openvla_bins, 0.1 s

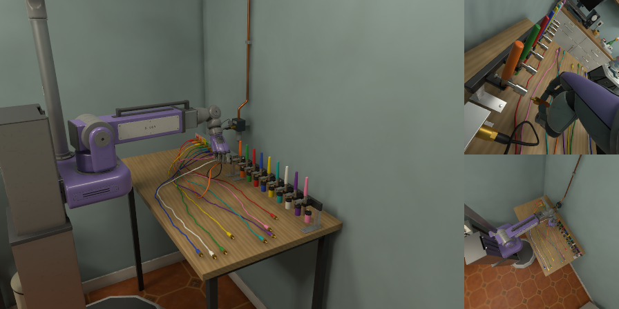R -39 43 1648, -3 88 48, 40 45 -80, 0, tips 15 38 104, 20 56 103, 7 33 70, -8 29 64, -17 31 56. Base. Camera 742, 0 -93 -36

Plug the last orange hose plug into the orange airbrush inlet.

130 128 128 128 133 129 0 128 128 128 128 128 128 128 128 128 128 128 128 128 128 128 128 128 128
